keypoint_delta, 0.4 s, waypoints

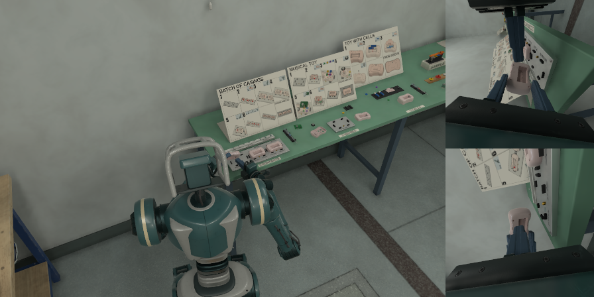R 1 1351 1342, -58 0 82, -3 100 -1, 0. L -57 1343 1354, 71 17 68, -35 93 13, 49. Base. Camera 2242, -4 68 73, 100 6 0

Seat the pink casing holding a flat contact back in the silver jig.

R511461505477543481488542482 L490490507507515482486522516 B500500500
